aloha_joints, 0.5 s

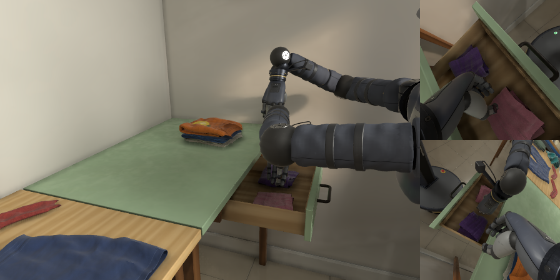R joints 84 55 -61 97 103 -101 -42, 485 -278 918, -2 -31 -95, 5 95 -31, 24, tips 15 27 125, 20 66 126, 4 67 126, -13 67 121, -27 69 109. L joints 83 -4 -91 78 84 -83 -10, 447 -105 745, 1 52 -85, 2 85 52, 26, tips 15 -27 124, 21 -67 125, 4 -68 125, -12 -68 122, -27 -70 109. Torso joints 519. Base. Camera 284 823 1201, 38 -87 -31, -92 -39 -4
[1.445, -0.062, -1.583, 1.355, 1.466, -1.447, -0.177, 0.27, 0.015, -0.027, 0.124, 0.021, -0.067, 0.125, 0.004, -0.068, 0.125, -0.012, -0.068, 0.122, -0.027, -0.070, 0.109, 1.464, 0.966, -1.059, 1.698, 1.800, -1.761, -0.729, 0.25, 0.015, 0.027, 0.125, 0.020, 0.066, 0.126, 0.004, 0.067, 0.126, -0.013, 0.067, 0.121, -0.027, 0.069, 0.109, 0.519, 0.000, 0.000, 0.000]

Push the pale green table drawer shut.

[1.479, -0.062, -1.537, 1.371, 1.491, -1.475, -0.165, 0.27, 0.015, -0.027, 0.124, 0.021, -0.067, 0.125, 0.004, -0.068, 0.126, -0.012, -0.068, 0.122, -0.027, -0.070, 0.109, 1.464, 0.966, -1.059, 1.697, 1.800, -1.761, -0.729, 0.25, 0.015, 0.028, 0.125, 0.020, 0.066, 0.126, 0.004, 0.067, 0.126, -0.013, 0.067, 0.121, -0.027, 0.068, 0.109, 0.519, 0.000, 0.000, 0.000]
